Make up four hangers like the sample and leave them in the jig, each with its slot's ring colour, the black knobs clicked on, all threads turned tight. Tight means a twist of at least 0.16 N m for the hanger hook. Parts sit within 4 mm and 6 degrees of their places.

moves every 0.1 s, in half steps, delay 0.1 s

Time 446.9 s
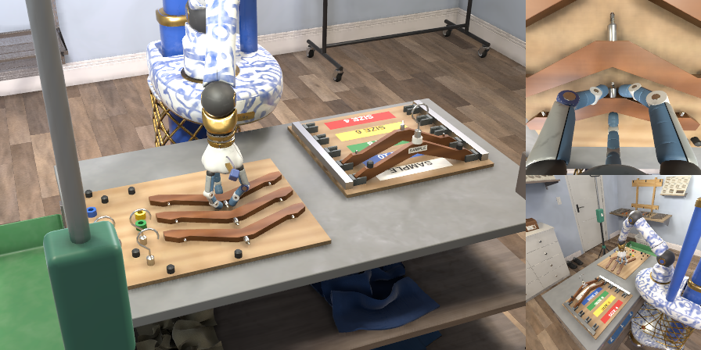C530 R468724603500600500402500519035t500483646i515509646m463522646e473597653

Rt500505500i496498500m504497500
Ri496498500m504497500
Rt500501500i496498500m504497500
Rt500499500i501500500m504498500
Rt500501500i499499500m501500500
Rt500506497i494496496m506497498
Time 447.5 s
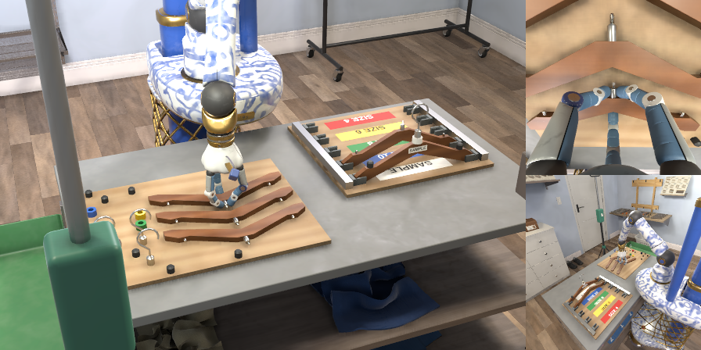C530 R468724603500600500402500519027t500487647i512507647m467519647e472597653

Rt500511495i487493493m512493496
Rt500514493i483490490m517490495
R501496502
R503472503499500498500t500512494i485490491m515491495
R507444508496498498500t500510495i488491492m512493496
R524434521490492495500t500508496i490492494m510495497
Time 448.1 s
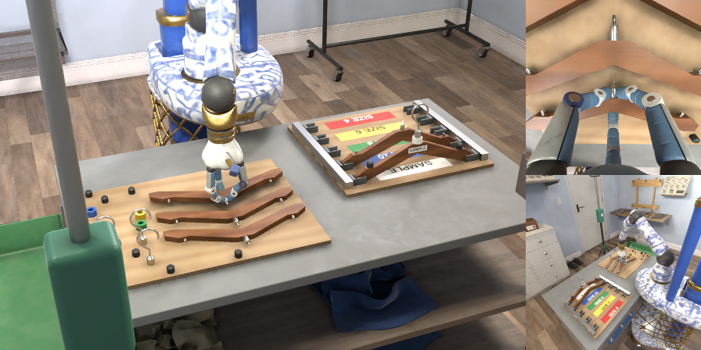C530 R469720603500600499402501519023t500489646i510507646m470517646e472595654

R547438533484486490500t500509496i488491493m512494497
R566444533477488489500t500511495i487490492m513493496
R580446528474492488500t500512494i485489490m515491495
R588448521474496488500
R588450516475500487500
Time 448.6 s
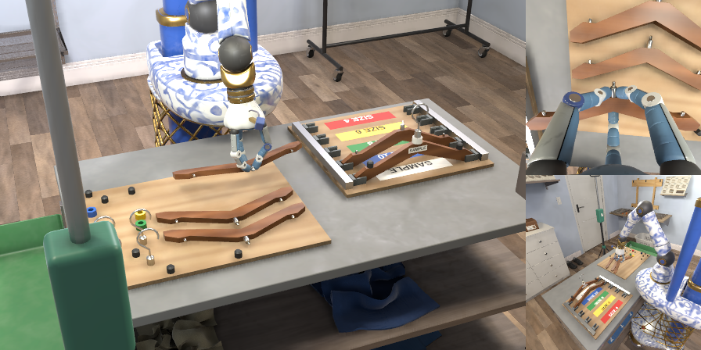C530 R483705610509598481401511509023t500489646i510506646m470517646e471580672

R590450514475500487500
R591450513475500487500
R590450514475500487500
R590450514474500488500
R591450516474500488500
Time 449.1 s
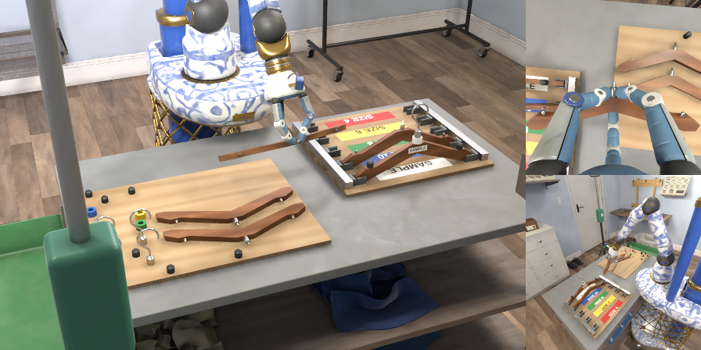C530 R511689613521587456403525504023t500489646i510506646m470517646e476573688

R594454519474500488500
R593460527473502487500
R593466536468502485500
R589476547467502487500
R586488558467502487500
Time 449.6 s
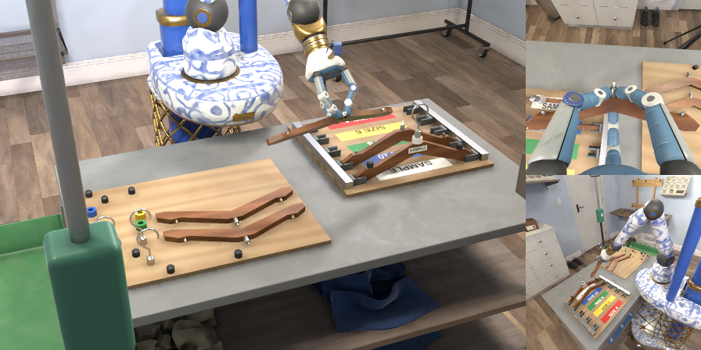C530 R537677620530568434407538496023t500489646i510506646m470517646e489573706

R578500570464502486500e566532569
R567510577464502486500e574544576
R560522583465504488500
R551532588468504488500
R545538591468504488500i486488491
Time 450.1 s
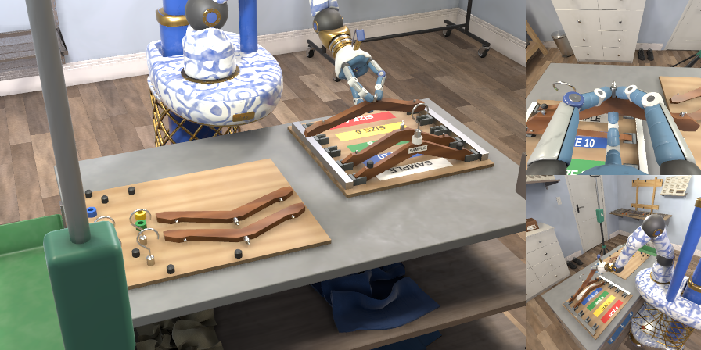C530 R557679640535539415412546485023t500489646i510506646m470517646e507583726

R540542590468504488500t500510495i489490492m512493496
R538544592468506488500t500509496i490491494m510494497
R537544590469506490500t501508496i491491494
R532544581474504491500m509494497e526602573
R527546567476502491500e520594557
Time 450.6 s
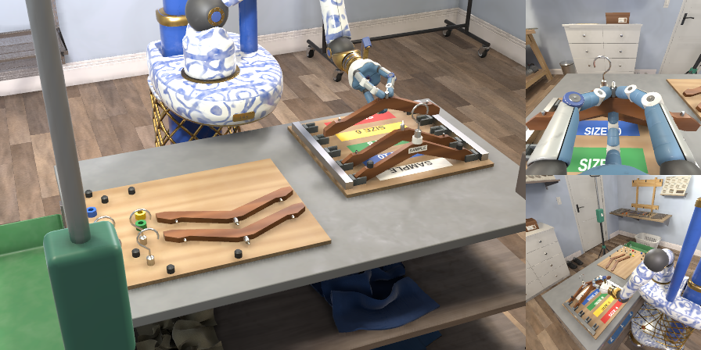C530 R568689665534508406417549475023t500488646i510506646m470517646e523608750

R516546542486502493500e518574530
R506544519495502497500t501509496m509495497
R502526506t501510495i490491493m510494497
Rt501509496i491491494m509495497
hold
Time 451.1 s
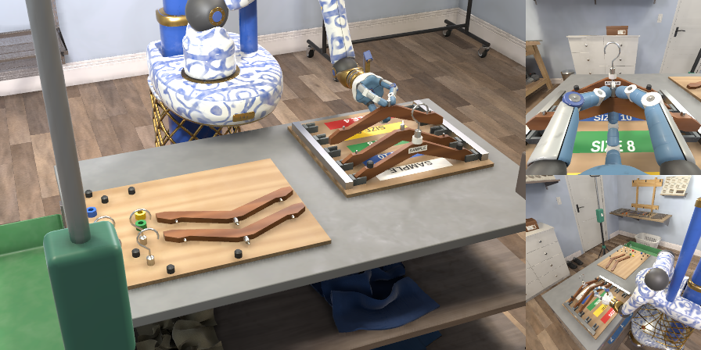C530 R571699673532498405418550471023t500488646i510506646m470517646e527626758

hold
Rt501509495
Rt501509495
R500500500
hold
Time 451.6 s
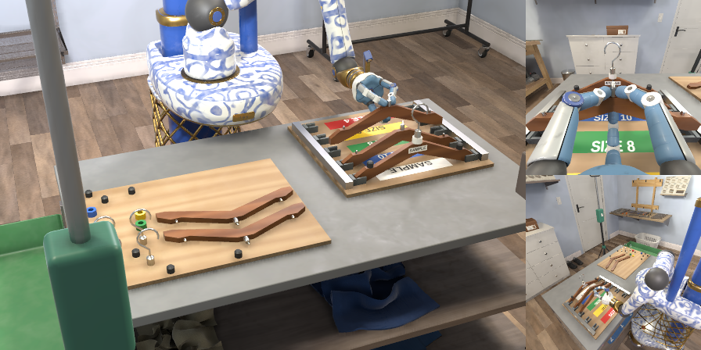C530 R571699673532498405418550471023t500488646i511506646m470517646e527626758

hold
hold
R500512500497500500500
R503526500
R503528500498500501500
R500524500t501509496m508494498
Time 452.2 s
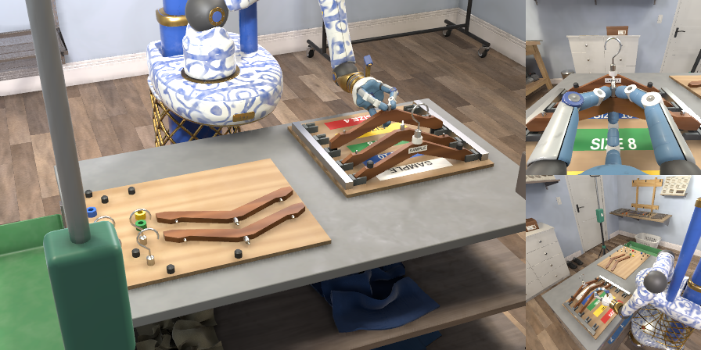C530 R571703673532497405418550471023t500488646i511506646m470517646e528630758

R499522498
R500520500t501510495i489491493m509494497
R499512498t501511495i488490492m511493497
Rt501512494i487489491m513492496
Rt501513493i486489490m513491495
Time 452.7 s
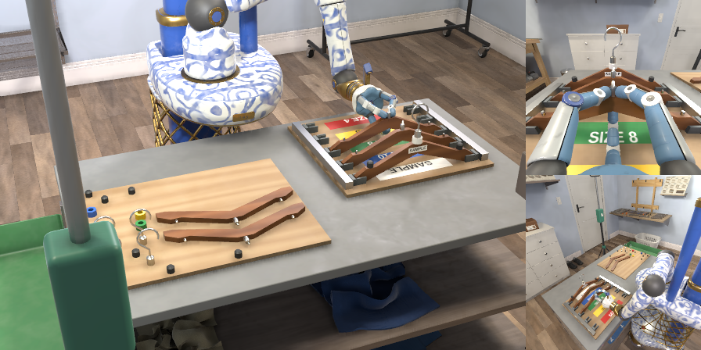C530 R571707673532497405418549470023t500488646i511505646m470516646e529635758

R500500500t501513493
Rt500497499i503502499m494504500
Rt500496499i504502500
Rt500496499m493504501
Rt500495499i504502500m493504501
Rt500494500i504502500m495503500
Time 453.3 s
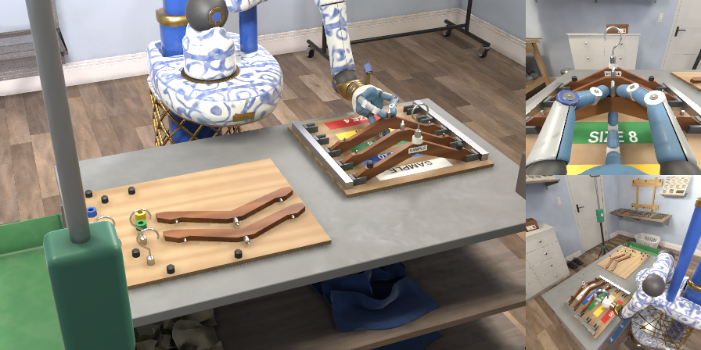C530 R571707673532497405418549470031t500484645i514507646m465519646e529635758

Rt500496501i505503500
Ri503503501m499501500
Rt500500501
hold
Rm501500500
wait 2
R492500521
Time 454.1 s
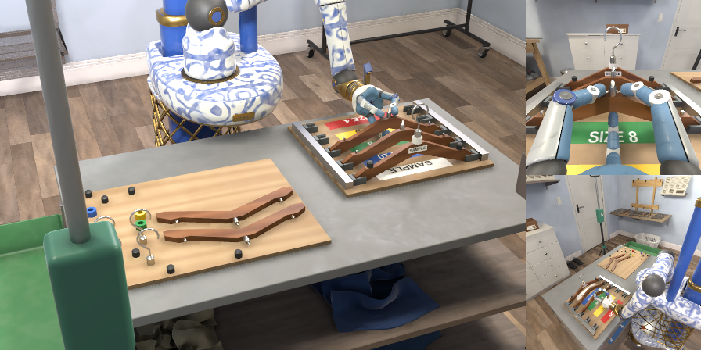C530 R571707673532497405418549470043t500479646i519510647m461522647e529635758

R485496540
R486472536
R489450521
R476446503506502500500
R461450489510506502500
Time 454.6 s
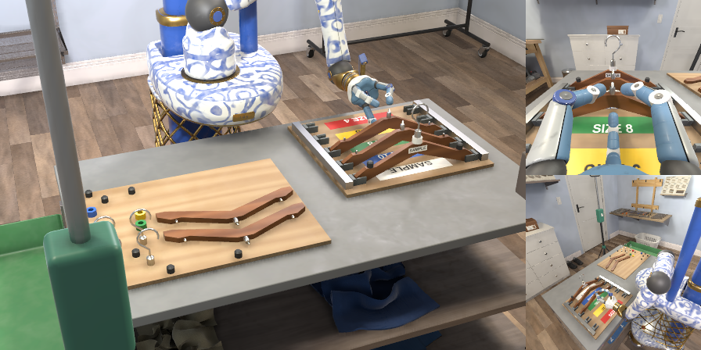C530 R568702680532497405418549470042t500479646i519510647m461522647e526628761

R445462468517508504500
R438474445524508506500
R451482423528506507500
R468484409528504507500
R475484402528502507500
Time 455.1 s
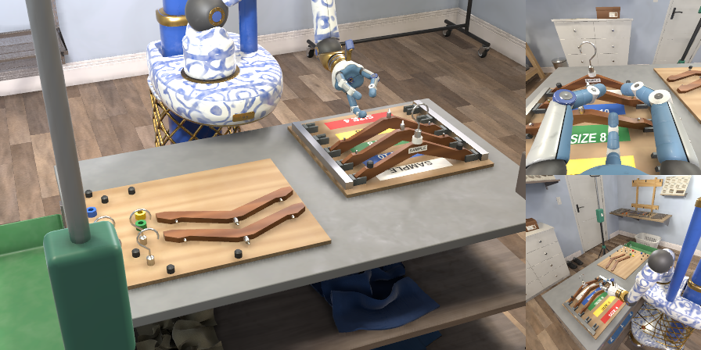C530 R555693668527516405415549484042t500479646i519510647m461522646e520606751

R477484401529500509500
R474486401529500509500
R468488403531500508500
R458490407532500509500
R448492413532498509500
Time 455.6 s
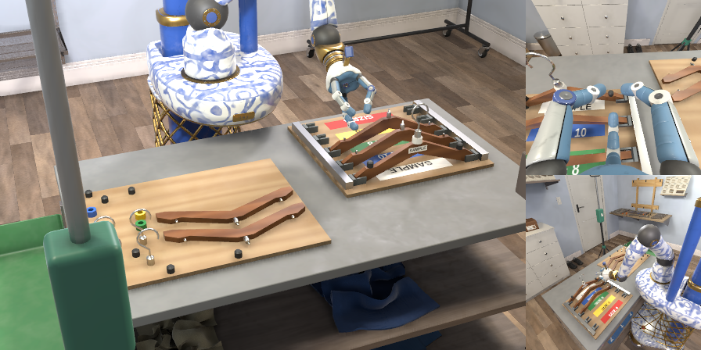C530 R547690641524544413411545498042t500479646i519510647m461522646e515589727

R439496421534498508500
R427498429535498509500
R419502438533498511500
R414506448533498511500
R411508453533498511500
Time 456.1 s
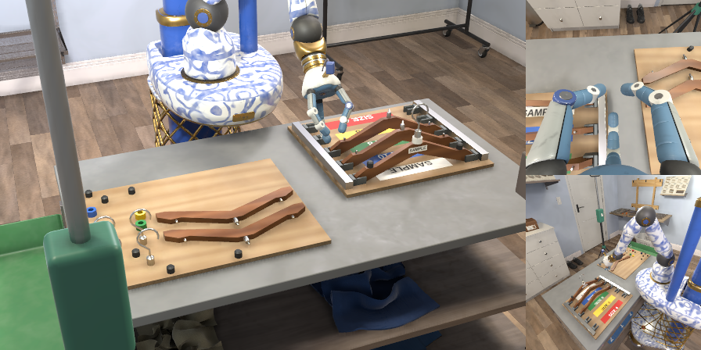C530 R528691620519571432407535510042t500479646i519510647m461522646e499578704

R408508456532498509500
R406510457532498509500
R405510456533498511500
R405510456535498509500
R406510457534498508500e457518439
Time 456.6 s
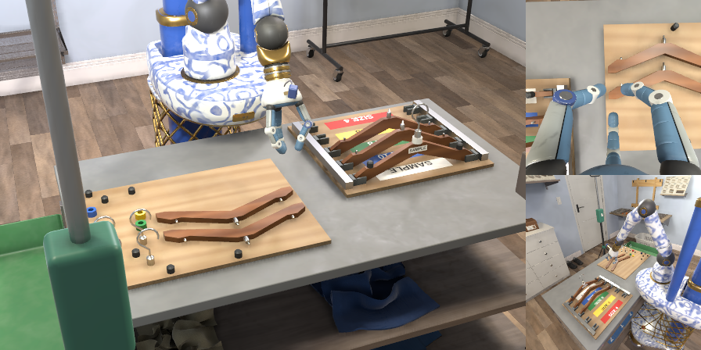C530 R502694609512590458404520517042t500479646i519510647m461522646e481575685

R406512457532498509500e469526437
R408512459531498510500e479532436
R419512462529500509500
R430514469526500509500
R456520480521500508500
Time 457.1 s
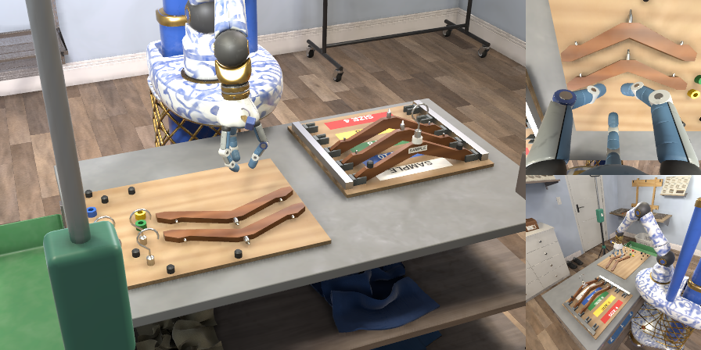C530 R477698598504599488402506519042t500479646i519510647m461522646e473583668

R479526489515500505500
R493518495
R499506498501500502500
hold
hold
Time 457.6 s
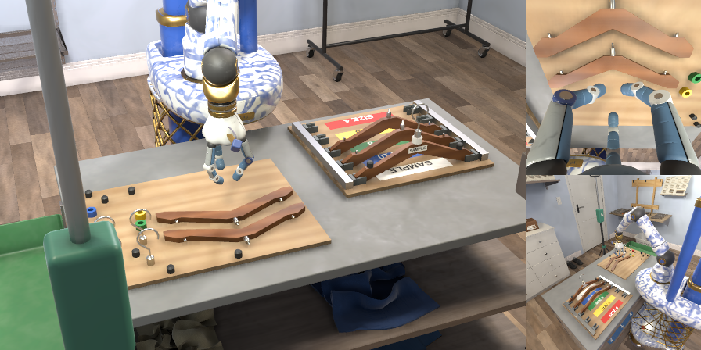C530 R470702595500600500402500519042t500479646i519510647m461522646e473590660

hold
R505520485
R512544468
R514560458
R514562458
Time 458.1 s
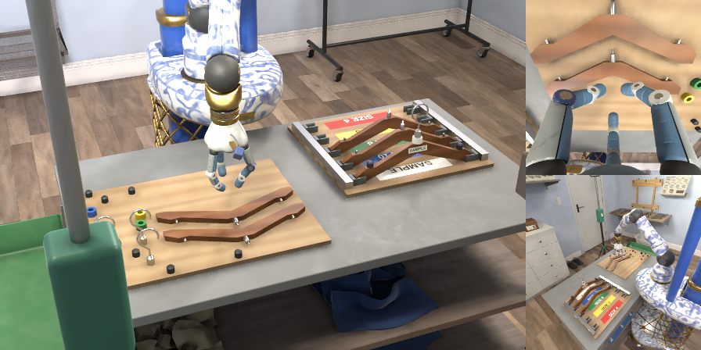C530 R472707592500600500402500519042t500479646i519510647m461522646e474594656

R510556469
R507546483
R503536495
R500530500
R500516500
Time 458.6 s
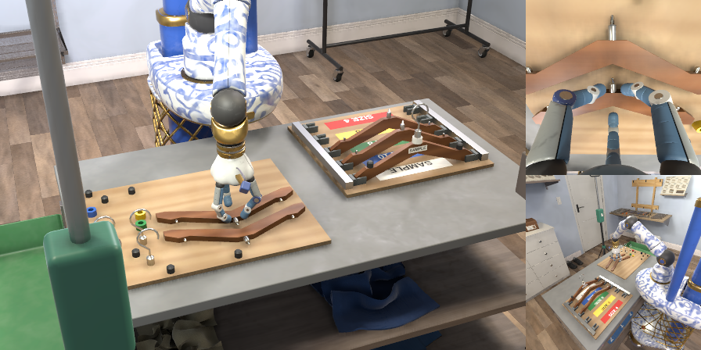C530 R474722585500600500402500519042t500479646i519510647m461522646e476606647

hold
hold
hold
Rt500504500i496498500m504498500
hold
Rt500504500i496498500m504498500
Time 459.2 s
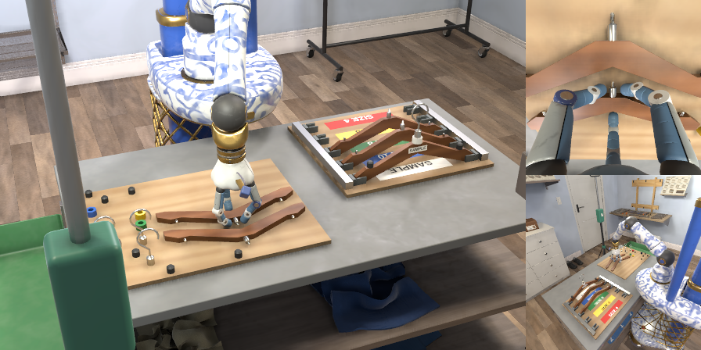C530 R474724585500600500402500519039t500481646i517510647m463522647e476607646

Rt500504500i495497500m504498500
Rt500504500m504497500
Rt500504500i495497500m504497500
Rt500505500i495497500m504497500
Rt500501500i499499499m501500500
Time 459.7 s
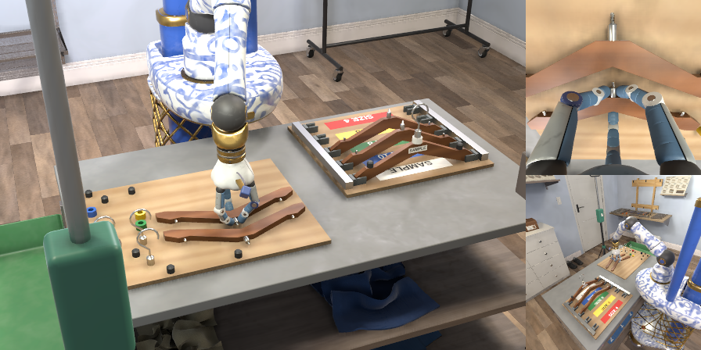C530 R474724585500600500402500519027t500486647i512507647m468518647e476607646

Rt500504497i493496495m507496498
Rt500509495i487492492m514493496
Rt500513493i484490490m518490494
Rt500512494m516491494
R500496500
R503472503499500498500
R508448509496500498500
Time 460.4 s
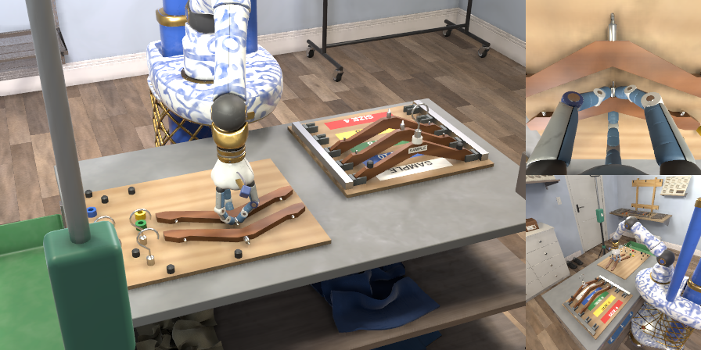C530 R474723585500600500402500519022t500488646i510505646m470517646e476607647

R522446526490500498500
R540458542483502493500
R556464557476502491500
R565468568472502490500
R572468570472504490500
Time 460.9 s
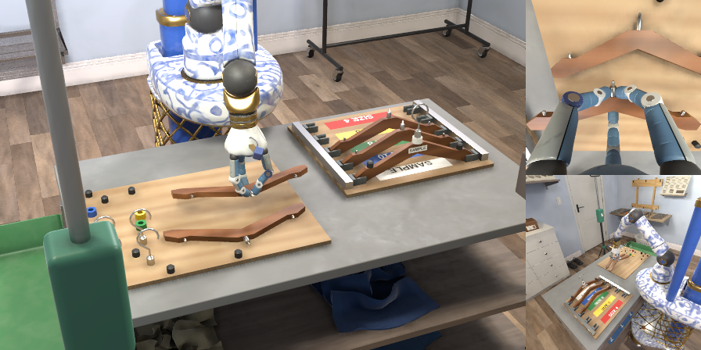C530 R485710595506598483402509520022t500488646i510505646m470517646e477591660

R572464567471504491500
R574460563471502491500
R574456557472500490500
R576454550474500491500
R578450546474502491500
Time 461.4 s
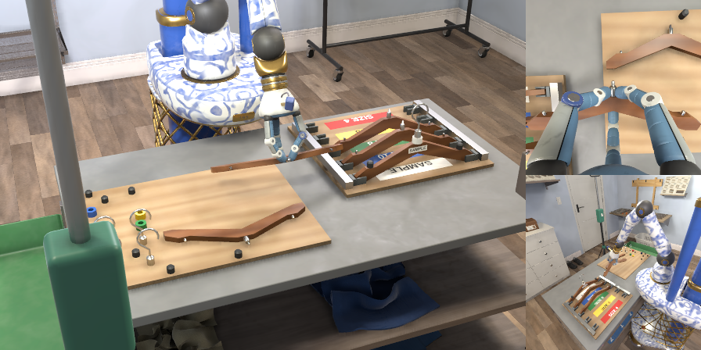C530 R506699612514589456404524517022t500488646i510505646m470517646e481577681

R579448545474500491500
R579448542475500493500
R579448542475500493500
R583450546472500493500
R580456552471500491500
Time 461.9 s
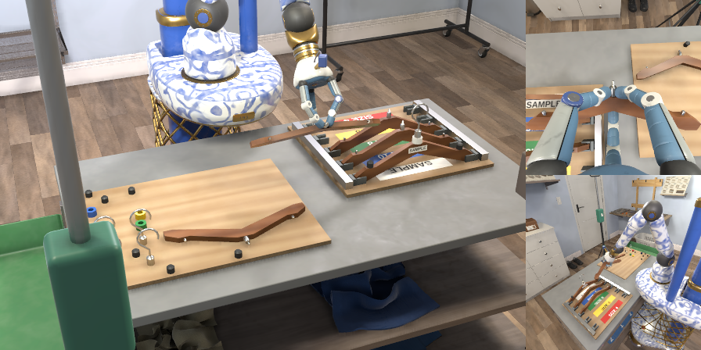C530 R526685622520575437407534511022t500488646i510505646m470517646e491574706

R580462558468498491500
R575472567468498491500e529518573
R570482577468498491500
R562496586468498491500
R554510589469500490500
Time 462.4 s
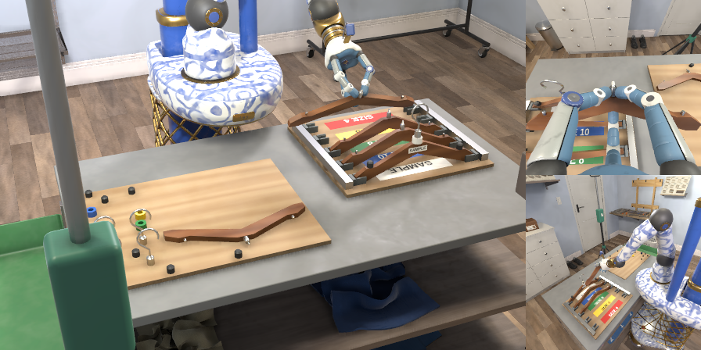C530 R548675641526549417410544498022t500488646i510505646m470517646e499578727

R544522592469498490500
R535532594471498491500e548576597
R529538594472498493500e543578582
R525542592475498493500e539574551
R523546589475498493500e539570535
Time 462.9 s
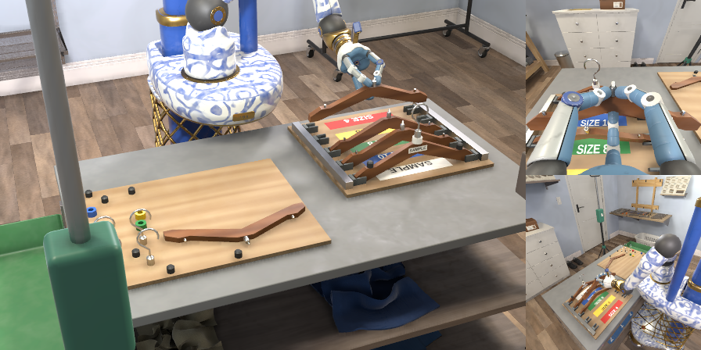C530 R559682667531521407415549483022t500488646i510505646m470517646e511595751

R521546591475498493500e541574528
R519546582478500493500i486491491m514490495e537574524
R516546566482500495500e534574518
R512546540489498496500e528564510
R505542517496498498500
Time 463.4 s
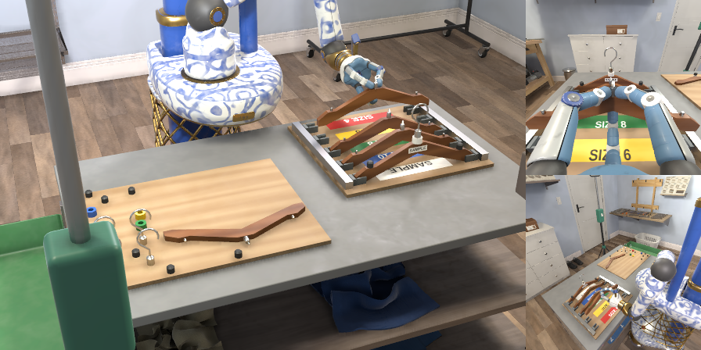C530 R564694689532499405418550472022t500488646i510505646m470516646e521615759

R501526504
hold
hold
hold
Rm515492495
hold
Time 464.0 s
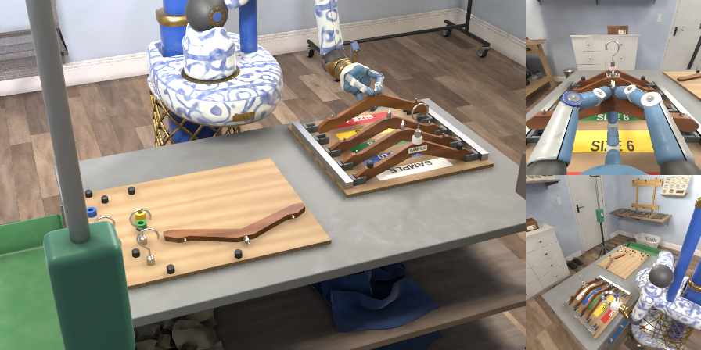C530 R565699690533498406419550471022t500488646i510505646m470516646e524622760

hold
R503510500497500503500
R503520500494500502500
R503520500496500501500
R500518500498500501500
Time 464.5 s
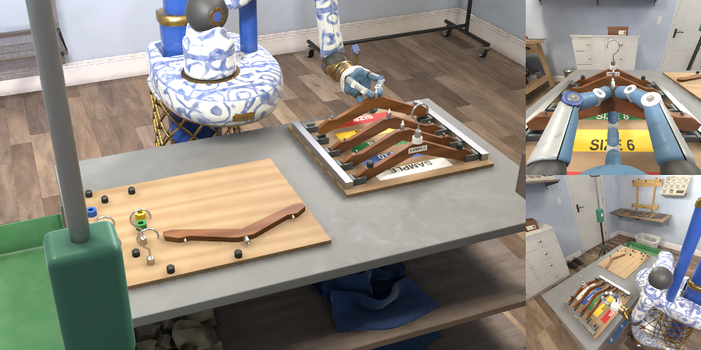C530 R565701690533497406418548470022t500488646i510505646m470517646e525625760

R499516498
R500516500
R500516500
R499516498
hold
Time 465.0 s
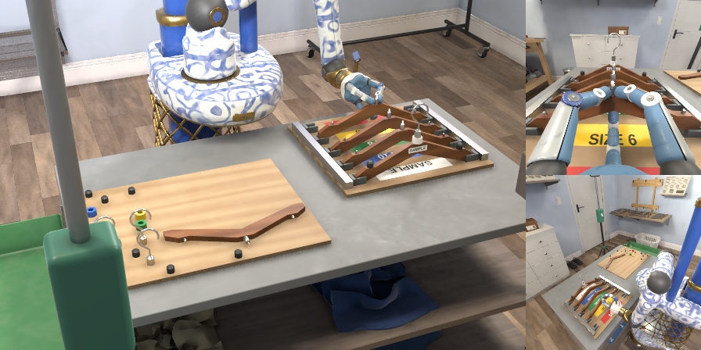C530 R566706690533496406418548469022t500487646i511504646m471517646e526630761

hold
Ri485494492m512493496
hold
Rt500496499i504502499m494503500
Rt500496499i505500500m495503500
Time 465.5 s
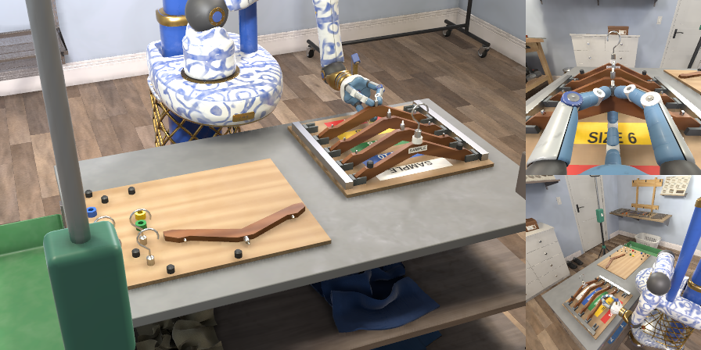C530 R565707690533496406418548469022t500487646i510505646m470516646e526631761

Rt500496499i506498500m495504500
R500500500t500494500i505499500m495504500
Rt500496501i504502500m494504500
Rt500498501i504504500
Rt500500501i502504501
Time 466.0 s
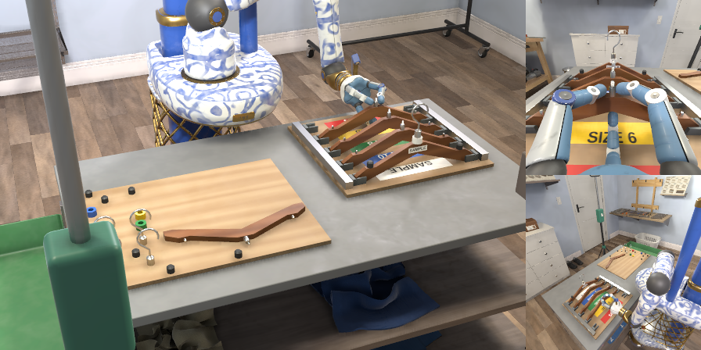C530 R565707690533496406418548469038t500480646i517504645m462521646e526631761

Ri501504501m499501500
Ri500503501
Rt500499500
Ri500502500
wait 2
R493500522
R486496542e491492511
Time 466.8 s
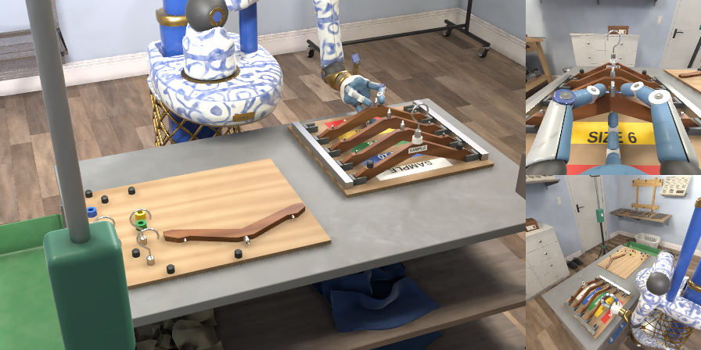C530 R565707690533496406418548469042t500479646i518510646m461522646e526631761

R486472536e493468495
R489446518e490442485
R482430495501500502500
R473424476503502500500
R466426452504502502500
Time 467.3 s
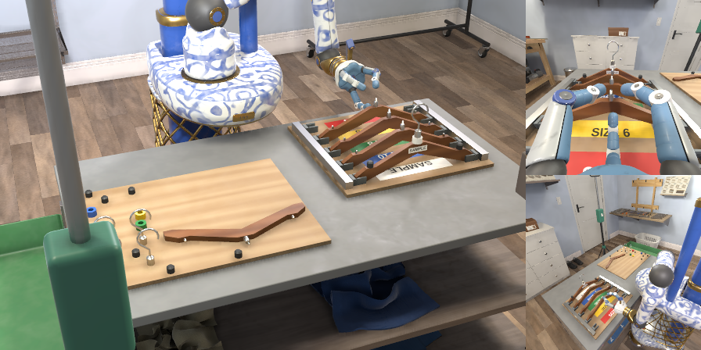C530 R562699697533497406418548469042t500479646i518511646m461522646e523619759

R466436431507502502500
R476454412511502504500
R488470401515502505500
R497484396518502505500
R504492395518502505500
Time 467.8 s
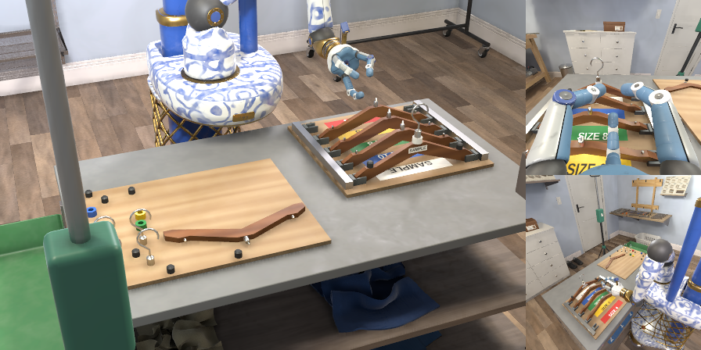C530 R554682676532508406416548475042t500479646i518511646m461522646e517598746

R507494396518500505500
R505494394519500507500e486466432
R503494394522500507500e482468434
R498494395522498507500
R488496396524498506500
